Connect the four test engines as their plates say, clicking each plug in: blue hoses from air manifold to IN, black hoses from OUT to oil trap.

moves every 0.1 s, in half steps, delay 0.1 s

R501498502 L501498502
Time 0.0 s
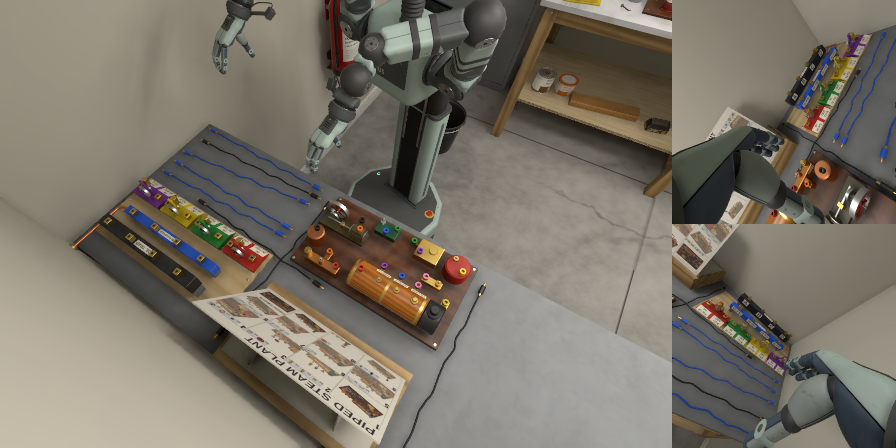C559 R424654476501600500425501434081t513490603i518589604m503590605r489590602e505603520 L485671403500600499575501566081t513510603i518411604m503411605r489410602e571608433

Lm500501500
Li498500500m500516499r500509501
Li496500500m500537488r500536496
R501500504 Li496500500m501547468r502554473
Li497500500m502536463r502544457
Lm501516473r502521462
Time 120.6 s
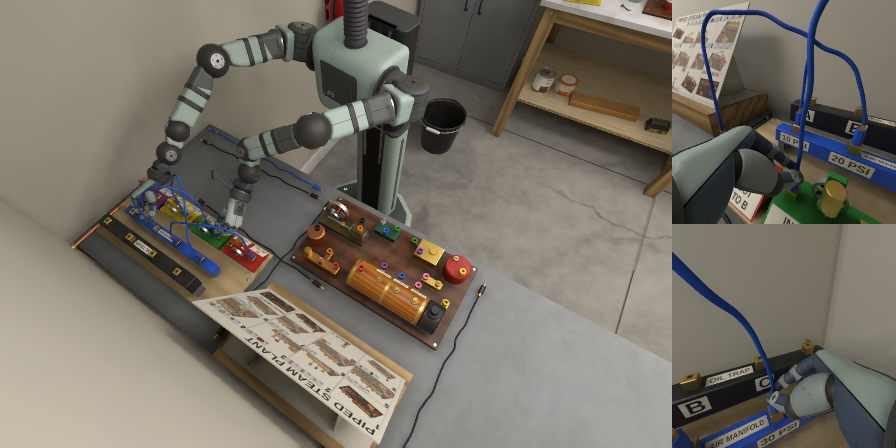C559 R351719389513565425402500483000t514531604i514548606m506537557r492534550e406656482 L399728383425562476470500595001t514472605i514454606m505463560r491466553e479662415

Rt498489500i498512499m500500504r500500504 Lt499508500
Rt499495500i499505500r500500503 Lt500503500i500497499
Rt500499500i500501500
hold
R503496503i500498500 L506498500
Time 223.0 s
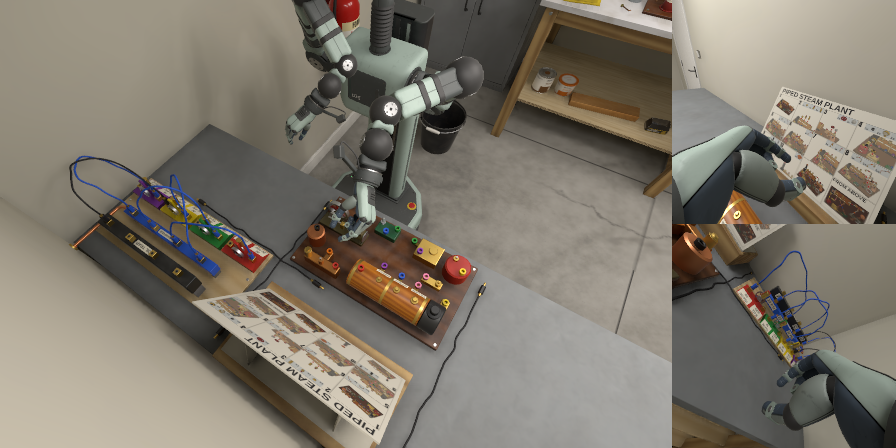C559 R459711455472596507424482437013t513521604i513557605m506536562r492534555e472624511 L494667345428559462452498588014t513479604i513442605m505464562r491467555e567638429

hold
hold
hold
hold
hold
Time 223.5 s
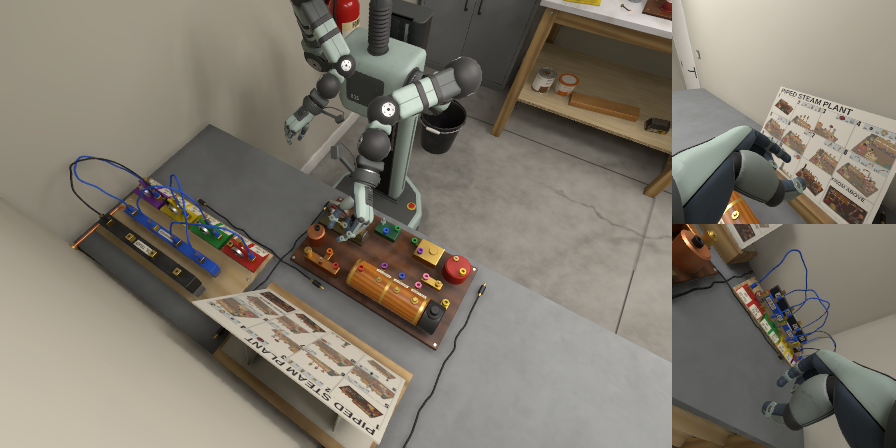C559 R458711455472596507424482437013t513521604i513557605m506536562r492534555e472624511 L493667345429559462452498588014t513479604i513442605m505464562r491467555e567638429

hold
R489502499501500502500 L501502507499502496500
R479504494504498502500 L507506515499504493500
R460510487505498503500 L511514525498508486500
R443514480507498502500 L512520532499510477500
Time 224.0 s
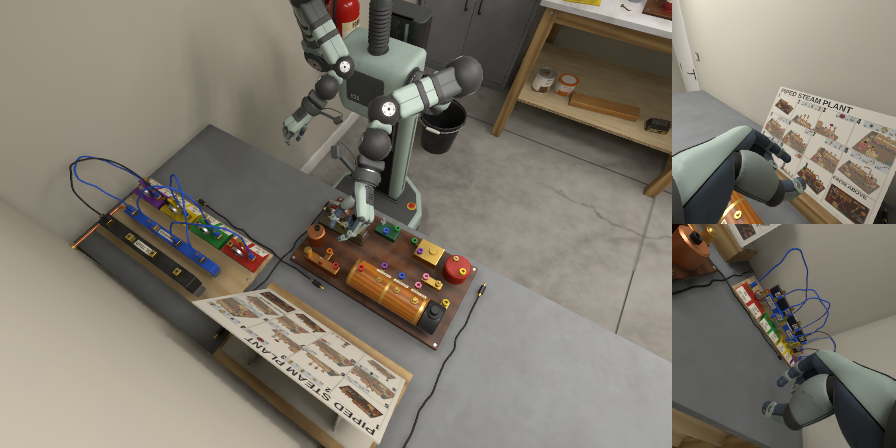C559 R456711454471595508425482437013t513521604i513557605m506536562r492534555e471624510 L494668346430561463453500588014t513479604i513442605m505464562r491467555e568637430

R432518476510496505500 L513526536499514472500
R427520473511494507500 L514528541500516469500
R428520472511494507500 L515530539498516467500
R433518474512496505500 L516526537498516467500
R434518475512496505500 L514526538498516467500
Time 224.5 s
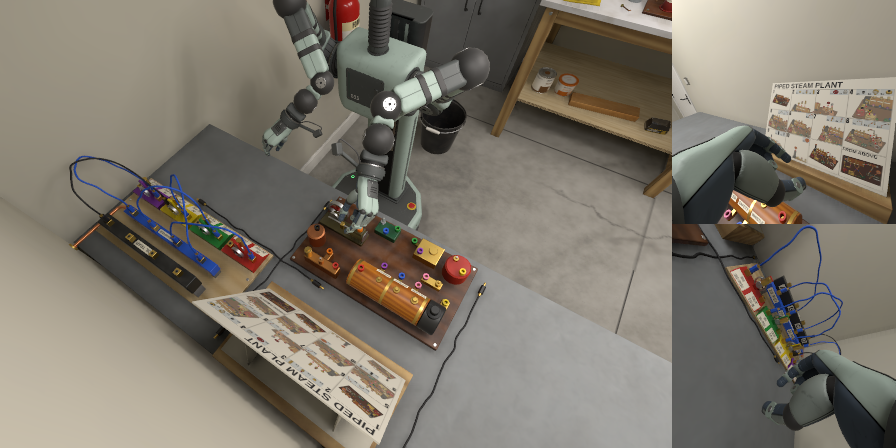C559 R438716447467593516428485432013t513521604i513557605m506536562r492534555e463629504 L498676355443577470466512593014t513479604i513442605m505464562r491467555e571634433

R432518476511494507500 L514526538498516467500
R431518475511494507500 L515528539498516467500
R427518473511494507500 L514530541500516469500
R426520472511496507500 L515532542500518466500
R424520470511496507500 L515532542500518466500
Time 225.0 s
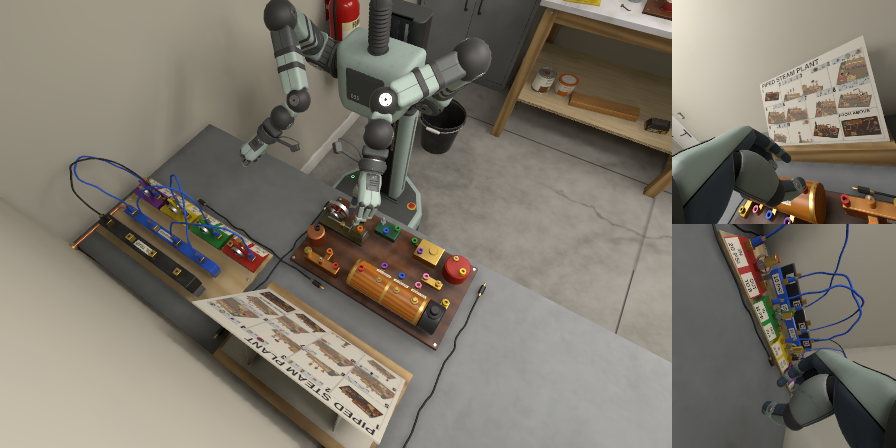C559 R419721440461589525432490428013t513521604i513557605m506536562r492534555e456636497 L503684365464590475486521597014t513479604i513442605m505464562r491467555e572631437

R424520470511494507500 L517532541498516467500
R424520470511494507500 L517532541498516467500
R426520472511494507500 L515532542498516467500
R426522472512494505500 L515532542500516469500
R427522473512496505500 L515534542500516469500
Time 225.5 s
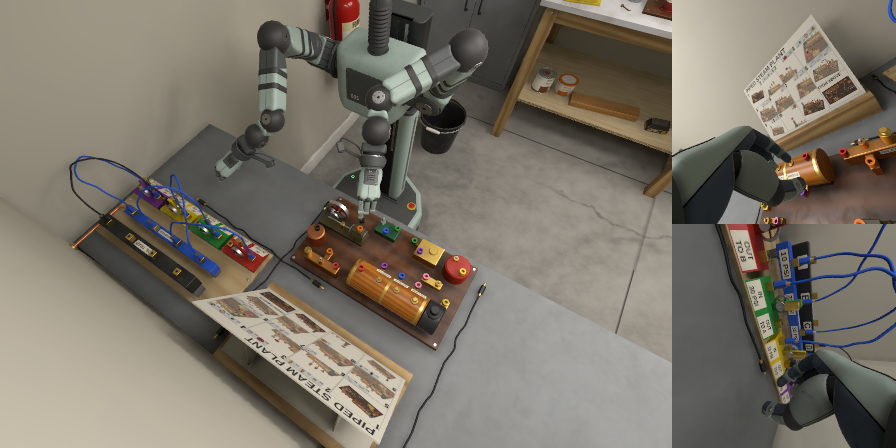C559 R398727432455583532436495424013t513521604i513557605m506536562r492534555e450647489 L508694376490597477508524597014t513479604i513442605m505464562r491467555e570628442

R433524474510496505500 L514536538498514470500
R448528479507496505500 L510538531499512474500
R461534486507496505500 L508540525500510479500
R478534493 L506540516500508487500
R490532498501498502500 L504536507499504493500
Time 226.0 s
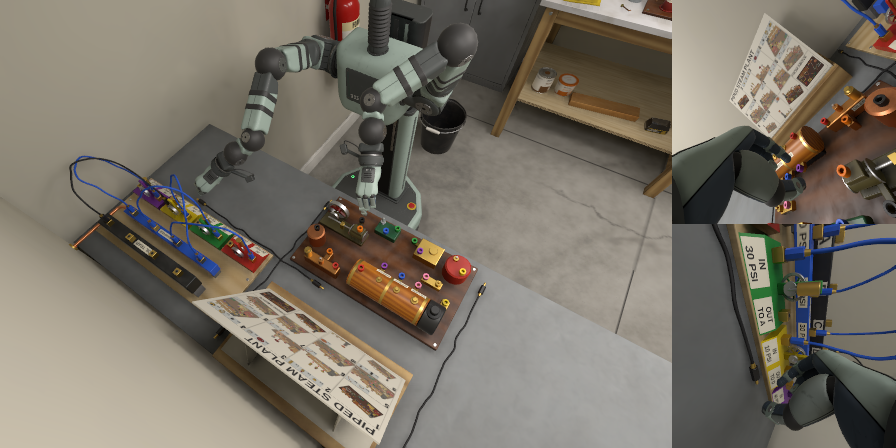C559 R382735426450578539438500421013t513521604i513557605m506536562r492534555e446662481 L512704384512596476526520594014t513479604i513442605m505464562r491467555e564627444

R497524500 L501526504499502496500e484512482
R501516502501500502500 L501516504
R503508503
L501500502
hold
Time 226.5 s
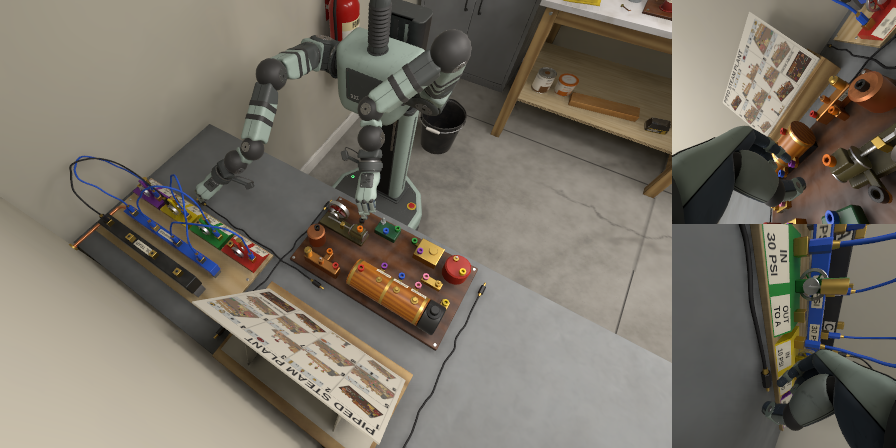C559 R380741425449577539439500421013t513521604i513557605m506536562r492534555e446667479 L513711385516596475529520594014t513479604i513442605m505464562r491467555e561629441

hold
hold
hold
L501500502
hold
L501500502
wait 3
R498500501494498505500
R497504500487498509500
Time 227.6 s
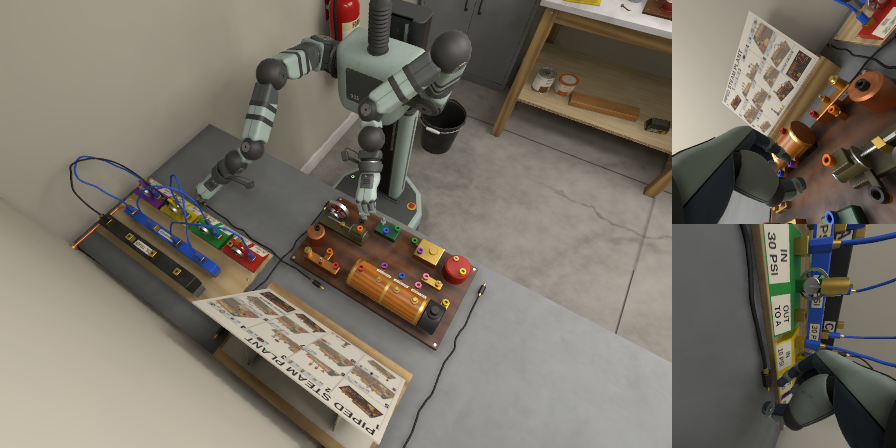C559 R380741425449577539439500421013t513521604i513557605m506536562r492534555e446667479 L513711385515596475529520594014t513479604i513442605m505464562r491467555e561629441

R494508500480496514500e485506505
R493510498477496517500
R492514497482498513500
R492516494488498508500
R493516492
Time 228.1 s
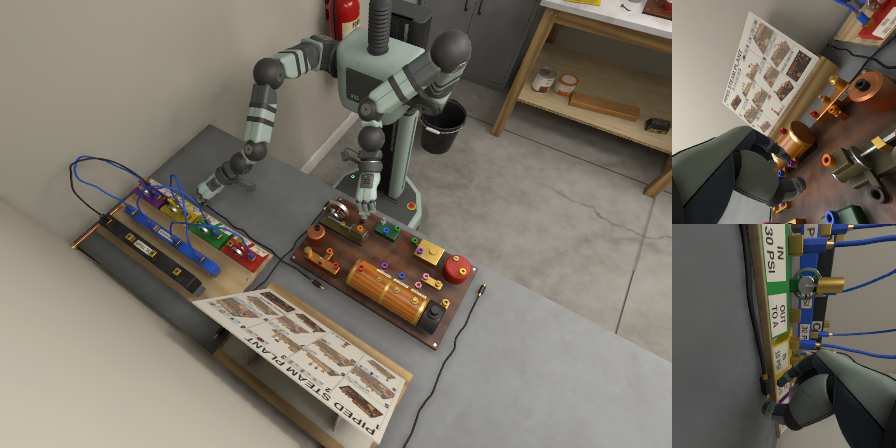C559 R378743424440575526442481421013t513521604i513557605m506536562r492534555e443668480 L513711385515596475529520594014t513479604i513442605m505464562r491467555e561629441

R497516497
R501510502
R504504507
R506502510
R506500510t502498501
